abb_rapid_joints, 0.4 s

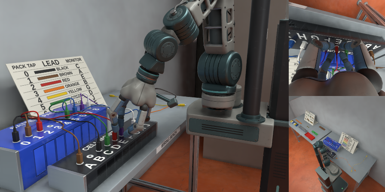R joints -94 21 3 134 24 29 0, 262 434 98, 40 9 -91, 47 84 29, 29, tips 0 -24 157, 24 0 157, 0 25 158, -23 0 158. Torso joints 593. Base. Camera -119 1043 360, 45 -87 -23, -89 -46 -1
MoveAbsJ [-94.1,21.5,2.7,134.0,24.0,28.6,0.2], vmax, fine, tool0;
g_MoveTo 29.4;
Set_thumb [0.0,-23.6,157.5];
Set_index [23.6,0.0,157.3];
Set_middle [0.0,24.8,157.9];
Set_ring [-23.4,0.0,157.9];
Set_torso [593.2];
Set_base [0.0,0.0,0.0];

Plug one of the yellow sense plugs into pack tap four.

MoveAbsJ [-94.6,22.5,-9.7,132.4,27.5,41.2,-2.1], vmax, fine, tool0;
g_MoveTo 57.9;
Set_thumb [0.0,-38.6,157.5];
Set_index [38.6,0.0,157.4];
Set_middle [0.0,38.8,156.9];
Set_ring [-38.4,0.0,156.9];
Set_base [0.0,0.1,0.0];
